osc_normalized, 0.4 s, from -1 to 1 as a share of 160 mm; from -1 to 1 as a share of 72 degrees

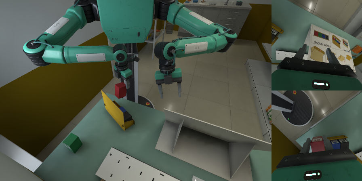R 411 -34 161, -4 5 -100, 82 58 -1, 44. L 593 184 229, 28 18 -94, 23 94 25, 71. Base. Camera 1039 -8 672, -74 5 -67, 7 100 -1

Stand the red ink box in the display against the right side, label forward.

[0.192, -0.257, -0.047, -0.030, -0.021, -0.006, 0.37, 0.000, -0.002, 0.000, 0.000, 0.000, 0.000, -0.29, 0.000, 0.000, 0.000]
